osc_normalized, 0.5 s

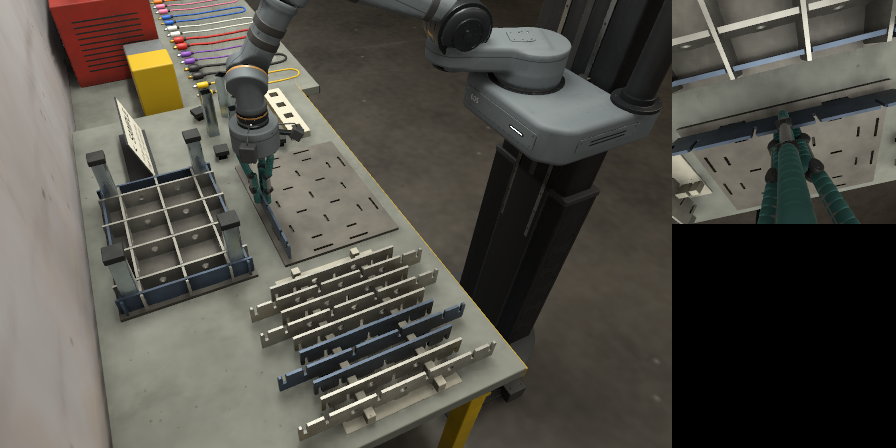R 597 -160 45, 0 0 -100, 49 -87 0, 11. Base. Camera 806 684 783, -30 -65 -70, -91 42 0

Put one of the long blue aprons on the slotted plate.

[0.003, -0.002, -0.053, 0.000, 0.000, 0.000, 1.00, 0.000, 0.000, 0.000]
